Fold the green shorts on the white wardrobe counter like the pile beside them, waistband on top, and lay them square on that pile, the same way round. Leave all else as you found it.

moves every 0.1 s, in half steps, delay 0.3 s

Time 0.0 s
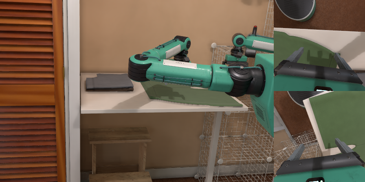C519 R643629695500600500400500496110e734584673 L560631654500600500400500497110e509589577

R502498499 L502498499
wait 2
R502500496e498498501 Le501492502
Re498496501 L502498496e500488500
Re498494501 Le500484500
Re498494501 Le500482500
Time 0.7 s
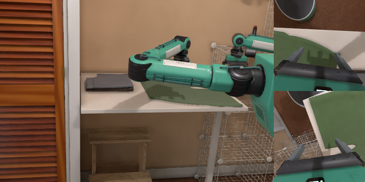C519 R643629695500600500400500496110e734583673 L560631654500600500400500496110e509589577

Re498490501 L502500499e500480500
Re498490501 Le500478500
Re498488501 Le500474500
Re498486501 Le500470500
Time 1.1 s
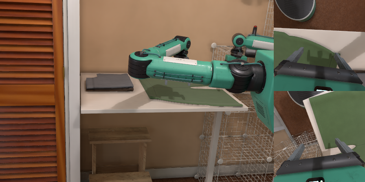C519 R643629695500600500400500496110e734581673 L560631654500600499400500496110e509585577

Re498486501 Le501468502
R502500499e498486501 Le499468503
Re498484501 Le499466503
Re498484501 Le500464504
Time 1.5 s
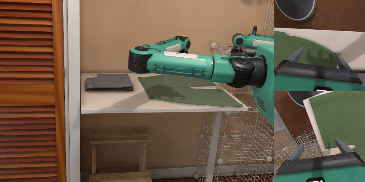C519 R643629695500600500400500496110e734578673 L560631654500600500400500497110e509579576

Re498484501 Le500462504
Re497484499 L502498499e501462506
Re497482499 Le500462507
Re497482499 Le501462509
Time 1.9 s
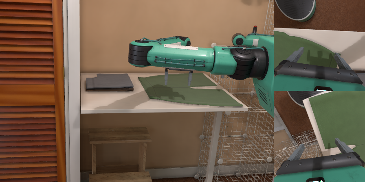C519 R643629695500600500400500496110e734574674 L560631654500600499400500497110e509571576

Re497482499 Le501462509
Re497484499 Le501464509
Re496486498 Le501468509
R503498498e496486498 Le502466511
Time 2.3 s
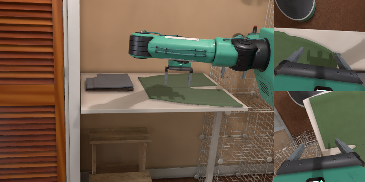C519 R643629695500600500400500496110e734570673 L560631654500600499400500497110e509563577

Re496482498 Le501460513
Re495480499 L502496499e502458515
Re495484499 Le500464516
Re493486497 Le500470512
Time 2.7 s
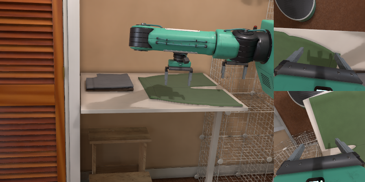C519 R643629695500600500400500496110e734566673 L560631654500600499400500497110e509556579

Re493482497 Le502466515
Re493480497 Le501460518
Re493482497 L503496498e502462520
Re493486497 Le503470517
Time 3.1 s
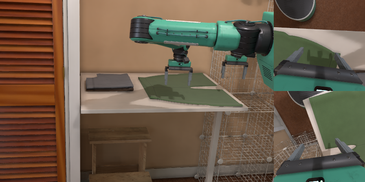C519 R643629695500600499400500496110e734562673 L560631654500600499400500497110e510548581

Re493490497 Le502478515
R502496499e495492499 Le503482512
Re495494499 L502496499e502484511
Re496496498 Le501488509
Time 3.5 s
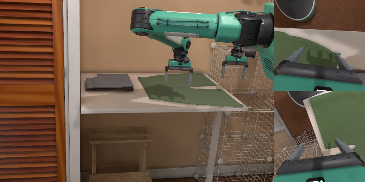C519 R643630695500600499400500496110e733559672 L560631654500600499400500497110e510541584

R502496496
hold
hold
hold
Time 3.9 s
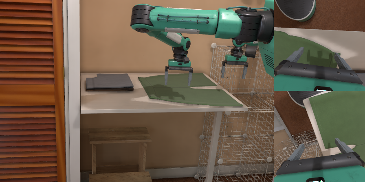C519 R643629695500600500400500496110e733557672 L560631654500600500400500497110e510539585

hold
R506496499 L503496498
R508496498 L509496499 B500502501
R512498497 L512496500 B501503502
R515498498500502500500 L514498501500502500500 B501504503
R520498498 L517498501 B501505504
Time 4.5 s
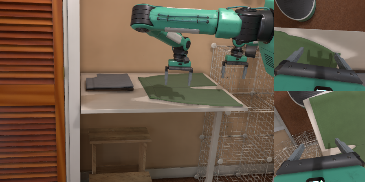C519 R644629695500600500400500496110e733557672 L560631654500600500400500497110e510539585

R524498497500502500500 L523498503 B502507505
R528498497 L525498504500502500500 B502508506
R533498497500502500500 L528498504500504500500 B502509506
R535498496500504500500 L531496505 B502510507
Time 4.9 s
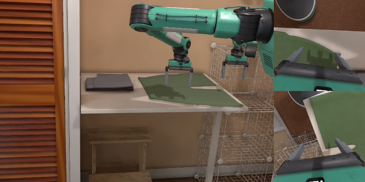C519 R644629695500600500400500496110e733558673 L560631654500600499400500496110e508538587

R540498497e534490498 L534496506501502502500 B503511508
R542498496500504500500e536492497 L536498506501504502500 B503511508
R545498497 L539498507500504500500 B503512509
R549500496500504500500 L544498507500504500500 B503513510
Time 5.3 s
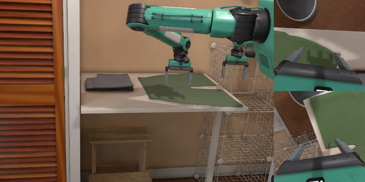C519 R643629695500600500400500496110e733557675 L560631654500600499400500496110e504538590

R549498496500504500500 L545496508502504499500 B503514510
R551498495500504500500 L546498507502504499500 B503515510
R553498494500504500500 L546498507500504500500 B503516511
R555498495500504500500 L547498509500506500500 B504516512
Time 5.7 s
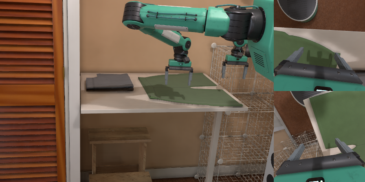C519 R644629695500600500400500496110e734556677 L560631654500600500400500496110e500538595

R556498497500504500500e550492491 L550498510500506500500e519494556 B504516512
R558498496500506500500e546490491 L553498511500504500500 B504516511
R558498496500506500500 L551496512500504500500 B504516511
R558496496500504500500 L552496509500504500500 B504516512
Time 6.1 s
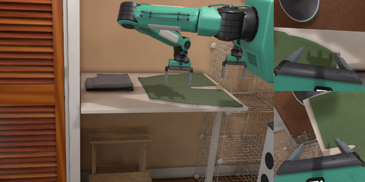C519 R643629695500600500400500496110e734556678 L560631654500600500400500497110e494537600

R558498496500504500500 L552498509500506500500 B503517512
R558498496499504498500 L550498510 B503517512
R557498494499504498500 L549498508500504500500 B504516512
R555498495500504500500 L549498508500504500500 B504516512
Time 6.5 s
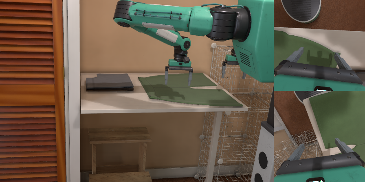C519 R644629695500600500400500496110e734555679 L560631654500600500400500496110e490538606

R555500498500506500500e542494484 L548498511500506500500e524500548 B503515511
R551498495e542490484 L546498510e527498545 B503515510
R550496494500504500500e539492484 L545498508502504499500e524500544 B504514510
R548498495500504500500e541494483 L544498507502504499500 B503514510
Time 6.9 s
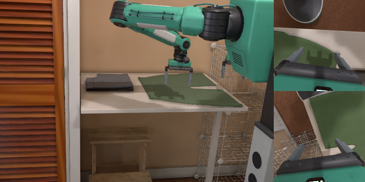C519 R643629695500600500400500496110e733554679 L560631654500600499400500496110e487538611

R545500497500504500500 L539498507500504500500 B503513510
R542498496500504500500 L536498506500504500500 B503512509
R538498498500504500500 L535498505 B503511508
R536500497 L533498504500502500500 B502511507
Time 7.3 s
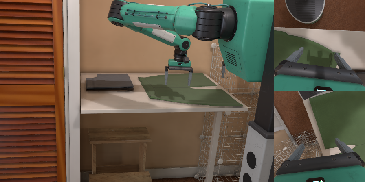C519 R643629695500600500400500496110e733552678 L560631654500600500400500496110e484539615

R533498497500502500500 L528498504500504500500 B502510507
R528498497500502500500 L525498504 B502508506
R524498497500502500500 L523498503500502500500 B502507505
R521500497500502500500 L518498503 B501506504
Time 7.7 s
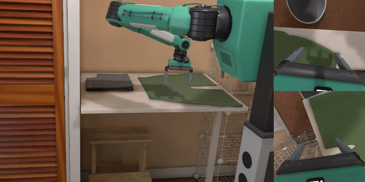C519 R643629695500600500400500496110e732552677 L560631654500600500400500496110e482540618

R517498497 L514500501 B501505503
R512498497 L511500498 B501503503
R508498498 L506498499500502500500 B501502502
L503498501
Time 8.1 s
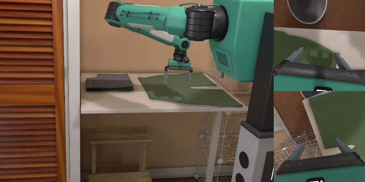C519 R643629695500600500400500496110e732551676 L560631654500600499400500496110e481540619

hold
hold
R501498497
hold
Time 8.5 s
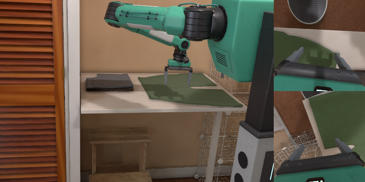C519 R643629695500600500400500495110e732551676 L560631654500600499400500496110e481540620

hold
R500498496500502500460 L497498499500498500460
R499498491500506500460 L496498500500494500460
R499498487500508500460 L492498502500490500460
R497500483500510500476 L489500504500486500478
R498500480500514500500 L484500507500480500500
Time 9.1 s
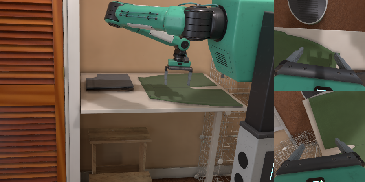C519 R643629694500600500400500497084e732551676 L559631655500600499400500494082e481540619

R496500477500518500500 L482500509500476500500
R495500473500522500500 L478502511502474499500
R496502470500524500500 L477502512503470501500
R496504470500526500500 L474504511501466502500
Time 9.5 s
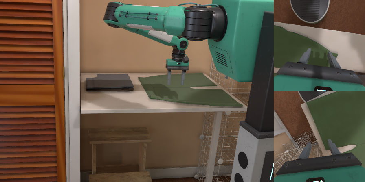C519 R642629691500600500400500506060e732552675 L557631656500600499401500483060e479541617

R497506467500528500500 L475506513500466500500
R497508467500530500500 L475508513500464500500e496504493
R497510467500530500500 L475506513500464500500e496502493
R498510469500528500500 L475506513500464500500e495506491
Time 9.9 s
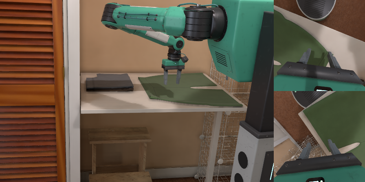C519 R642630685500600500403500525060e732555675 L551632659500600500408500460060e477543614

R498510469500528500500 L477510512502464499500e494510490
R499512470500528500500 L477510512503464501500e496508493
R500512472500528500500 L477510512500464500500
R501512474502528499500e496510500 L478510511500466500500
